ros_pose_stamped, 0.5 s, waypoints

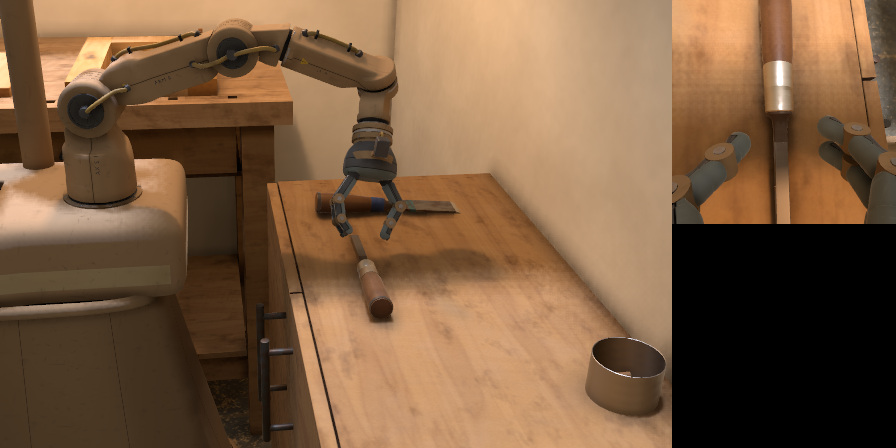R 445 -185 59, -15 -57 -81, -99 3 16, 43, tips 0 -29 122, 10 28 123, -10 29 123. Camera 230 -1234 570, 15 89 -43, 99 -15 2
pose: {position: {x: 0.4453, y: -0.1853, z: 0.0589}, orientation: {x: 0.680, y: -0.665, z: 0.154, w: 0.269}}
gripper: {position: 0.0430}
thumb: {thumb_x: 0.0000, thumb_y: -0.0289, thumb_z: 0.1218}
index: {index_x: 0.0097, index_y: 0.0276, index_z: 0.1227}
middle: {middle_x: -0.0097, middle_y: 0.0293, middle_z: 0.1230}

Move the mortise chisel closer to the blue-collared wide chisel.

pose: {position: {x: 0.4446, y: -0.1844, z: 0.0783}, orientation: {x: 0.806, y: -0.541, z: 0.121, w: 0.206}}
gripper: {position: 0.0438}
thumb: {thumb_x: 0.0000, thumb_y: -0.0295, thumb_z: 0.1218}
index: {index_x: 0.0097, index_y: 0.0282, index_z: 0.1226}
middle: {middle_x: -0.0097, middle_y: 0.0288, middle_z: 0.1231}
